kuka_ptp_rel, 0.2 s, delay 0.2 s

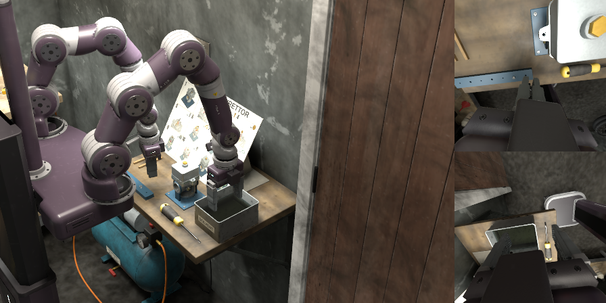R joints 15 27 18 118 0 16 75, 373 -271 181, 1 0 -100, -100 -1 -1, 82. L joints -22 19 57 93 1 10 3, 344 73 98, 1 -1 -100, -32 -95 0, 8. Torso joints 853. Base. Camera -500 -1341 1255, 53 64 -55, 77 -63 0

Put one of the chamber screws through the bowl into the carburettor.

R: PTP_REL {A1 0.02, A2 0.10, A3 -0.03, A4 -0.12, A5 0.02, A6 0.09, A7 -0.04}
L: PTP_REL {A1 -2.72, A2 0.11, A3 -4.16, A4 -2.62, A5 0.03, A6 6.44, A7 -13.87}
L: GRIP(6.3)
